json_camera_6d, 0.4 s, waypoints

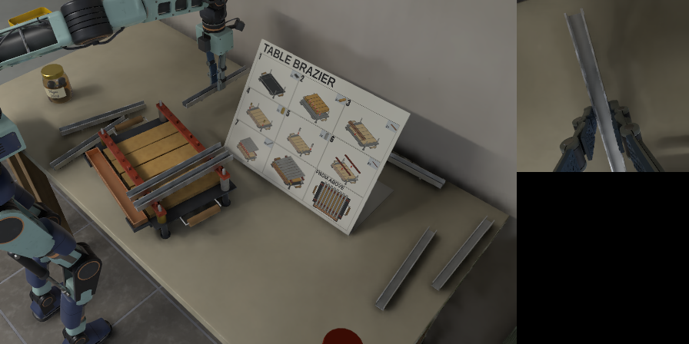R -125 -277 1488, -1 69 72, 72 51 -48, 21. Base. Camera 963, 1 -69 -72
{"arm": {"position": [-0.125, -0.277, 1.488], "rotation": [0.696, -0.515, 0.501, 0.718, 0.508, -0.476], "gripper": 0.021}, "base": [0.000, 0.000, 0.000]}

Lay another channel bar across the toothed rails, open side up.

{"arm": {"position": [-0.133, -0.309, 1.399], "rotation": [0.718, -0.511, 0.473, 0.696, 0.524, -0.491], "gripper": 0.010}, "base": [0.000, 0.000, 0.000]}
